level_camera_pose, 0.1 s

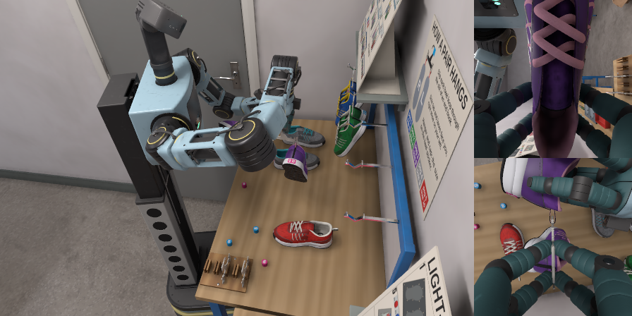R 66 680 868, -5 99 9, 41 -6 91, 0, tips 19 -6 131, 19 6 130, -19 7 130, -19 -6 130. L -26 734 901, -59 5 -80, 4 100 4, 32, tips 18 25 129, 19 -23 129, -19 -22 129, -19 24 130. Base. Camera 1835, -8 67 73, 99 12 0
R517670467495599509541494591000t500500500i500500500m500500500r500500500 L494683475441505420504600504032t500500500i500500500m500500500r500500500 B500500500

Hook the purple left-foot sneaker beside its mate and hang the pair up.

R516670467495599509541494591001t500522488i500463470m500464470r500536471 L494687475441510420522597496017t500482495i500531485m500529487r500466483
